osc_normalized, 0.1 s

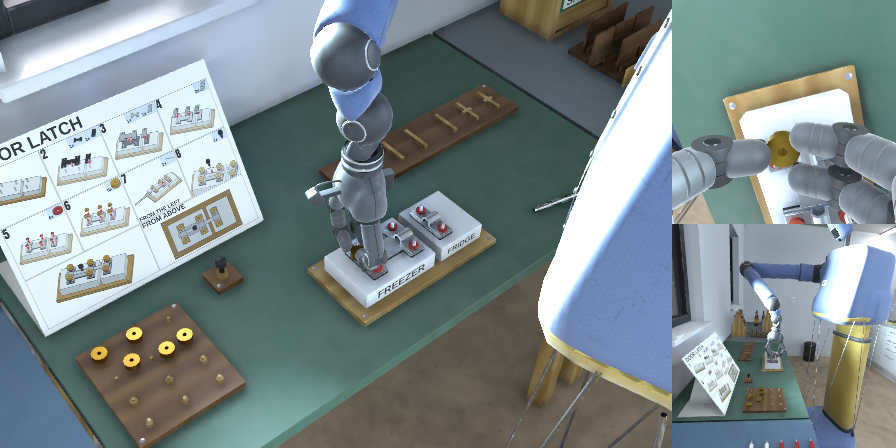R 502 -69 104, 0 1 -100, 78 -62 0, 11, tips 0 -20 159, 15 13 160, -15 14 160. Base. Camera 49 766 1111, 36 -61 -71, -86 -52 1

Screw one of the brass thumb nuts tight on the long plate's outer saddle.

[-0.038, -0.034, -0.027, -0.001, -0.007, 0.123, 1.00, 0.000, 0.000, 0.000, 0.000, 0.000, 0.000, 0.000, 0.000, 0.000, 0.000, 0.000, 0.000]
